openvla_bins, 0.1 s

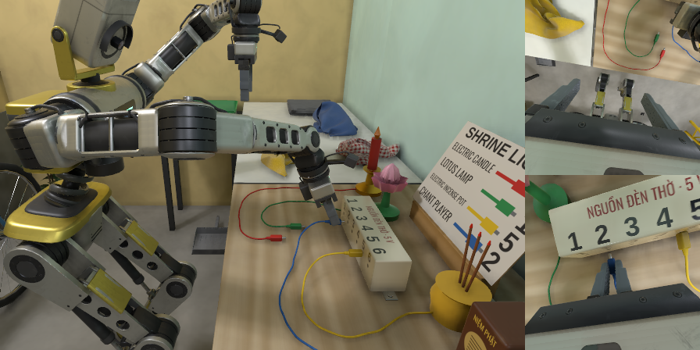R 169 101 815, 40 83 38, 1 42 -91, 12. L -41 -215 886, -1 91 41, -3 41 -91, 110. Base. Camera 478, 1 -91 -41

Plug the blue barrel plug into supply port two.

129 128 129 128 128 128 0 128 128 128 128 128 128 255 128 128 128
